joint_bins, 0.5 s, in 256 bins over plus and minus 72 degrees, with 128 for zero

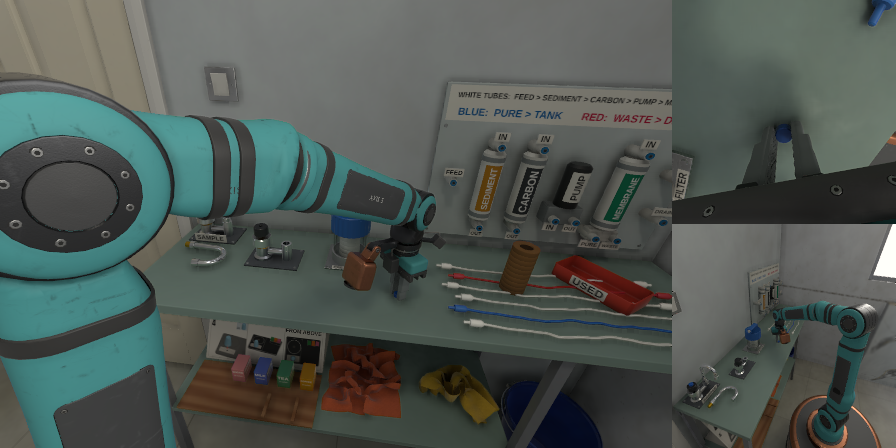R joints 46 2 113 0 65 -161, 464 -421 16, 0 0 -100, -91 -42 0, 17. Camera -101 -229 501, 88 -6 -47, -5 -100 3

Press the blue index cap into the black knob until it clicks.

115 119 129 128 135 126 0
